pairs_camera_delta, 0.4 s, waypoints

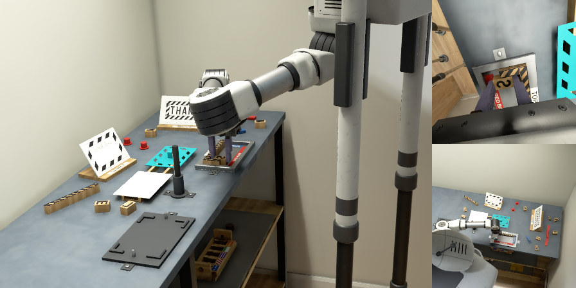R 15 36 1674, 7 93 36, -94 -7 34, 35. Base. Camera 681, -6 -93 -37

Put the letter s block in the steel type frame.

position x=-1 y=+3 z=+0 rotation rx=+0.1 ry=-0.2 rz=+0.4 grip=+15 | base forward=+0 left=+0 turn_left=+0.0
